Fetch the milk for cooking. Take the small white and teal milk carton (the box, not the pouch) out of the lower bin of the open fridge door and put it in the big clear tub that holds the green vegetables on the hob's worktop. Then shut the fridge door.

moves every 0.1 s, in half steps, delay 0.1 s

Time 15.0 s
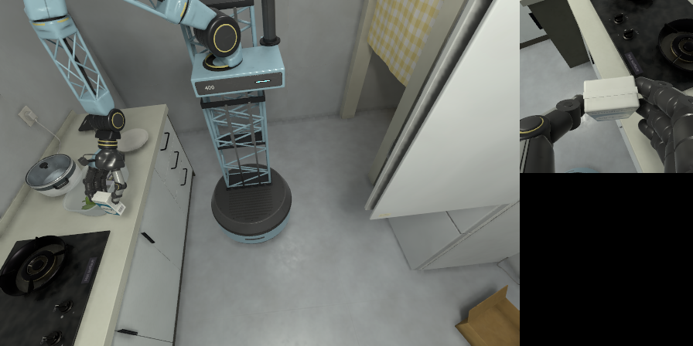C551 R343676375485574434406510532058t500465678i530542681m500547681r470558678e369512439

R403496562500498500500e455510572
R401496563500496500500e460512567
R401496563
R401494563500498500500
R401494561500498500500
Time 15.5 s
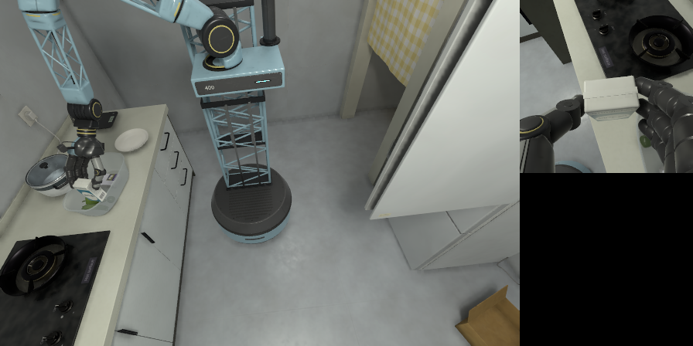C551 R319676390487574434405510530058t500465678i530542681m500547681r470558678e361514453

R401494561
R403496560500498500500
R408494558500496502500
R440494538
hold
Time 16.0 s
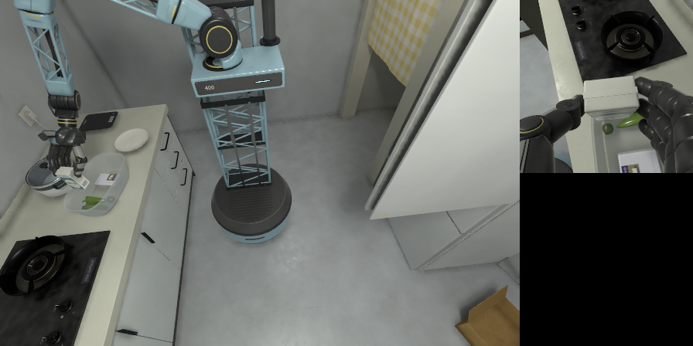C551 R292675407489574434404510527058t500466678i530542681m500547681r470558678e353521463

R502498498
hold
hold
hold
R498532518500500500500
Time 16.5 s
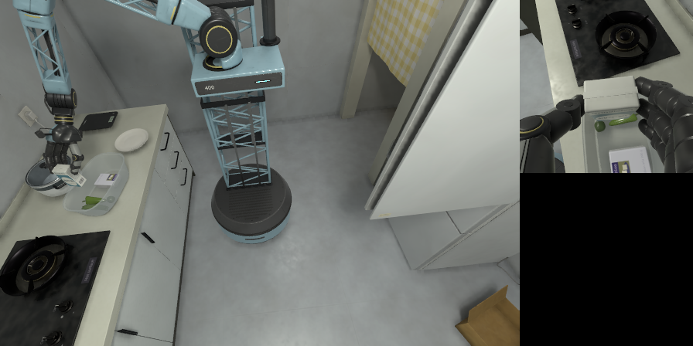C551 R291675407489574434404510527058t500466678i530542681m500547681r470558678e353521463

R496566537
R494588549500498498500e455568524
R494586549e457568527
R497584543e461570525
R498582536500500502500e464568521
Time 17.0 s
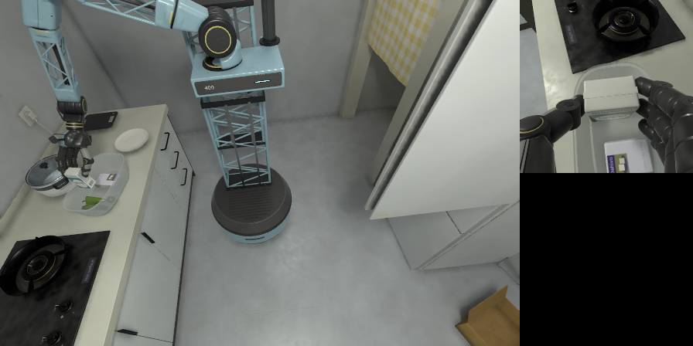C551 R290691416490574434404511526058t500466678i530542681m500547681r470558678e345533467

R497582527e468568516
R498580520e471568512
R501570512502500500500e479560507
R503556506e484548504
R502542500
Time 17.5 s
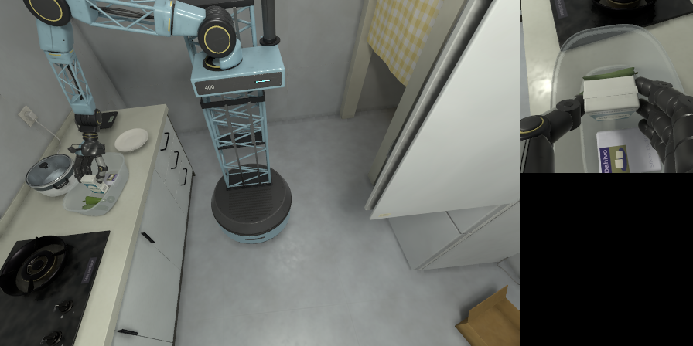C551 R290713422491574434404511526058t500466678i530542681m500547681r470558678e336554470

R500534500
R500528500
R502522500
R502510500
R502510500500500500500
